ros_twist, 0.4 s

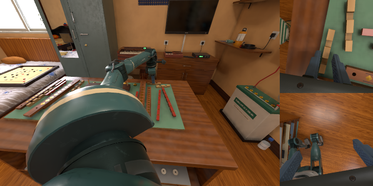R 350 -329 1141, 0 0 -100, 0 -100 0, 110. L 451 689 851, 21 4 -98, -48 -86 -14, 25. Base. Head 66 35. Camera 65 80 1231, 34 75 -57, 91 -41 0

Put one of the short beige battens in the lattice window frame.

right_twist: {linear: {x: 0.000, y: 0.000, z: 0.000}, angular: {x: 0.00, y: 0.00, z: 0.00}}
right_gripper: {position: 0.110}
left_twist: {linear: {x: 0.009, y: 0.000, z: -0.043}, angular: {x: 0.00, y: 0.00, z: 0.00}}
left_gripper: {position: 0.025}
cmd_vel: {linear: {x: 0.000, y: 0.000}, angular: {z: 0.000}}
head: {pan: 0.00, tilt: 0.00}
